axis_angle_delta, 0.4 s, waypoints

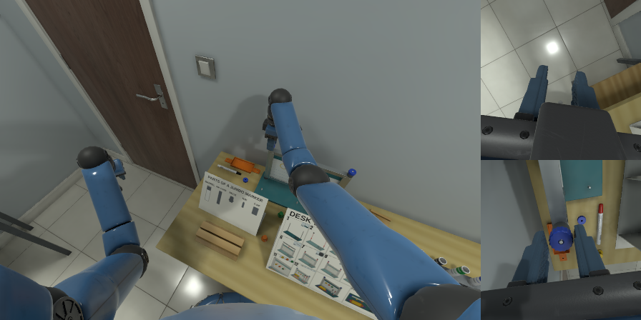R 702 -135 275, 0 0 -100, -92 40 0, 33. L 554 488 240, 30 24 -92, 47 -88 -7, 32. Base. Head 0 52. Camera 106 0 918, 62 0 -78, 0 -100 0

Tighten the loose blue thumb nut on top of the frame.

right position: -0.1 0.0 0.0; rotation: 0.00 0.00 1.00 34.0; gripper: 1.7
left position: 0.0 0.0 0.0
base: 0.0 0.0 0.0
head: 0.1 0.1
